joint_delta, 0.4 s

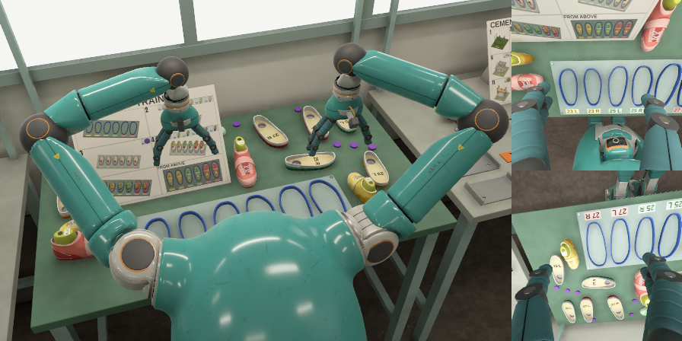R joints 27 128 37 116 136 -98 -39, 346 -274 258, 0 0 -100, 0 100 0, 126, tips 0 -75 146, 12 74 147, -12 74 147. L joints 146 66 -81 108 -58 97 -14, 428 107 233, 0 0 -100, 0 -100 0, 126, tips 0 75 145, 12 -74 147, -12 -74 147. Torso joints 349. Base. Camera -518 105 1015, 73 -14 -67, -21 -98 -2

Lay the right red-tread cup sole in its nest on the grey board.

R506497502505502498506500 L502503501505502500503500 B538486540
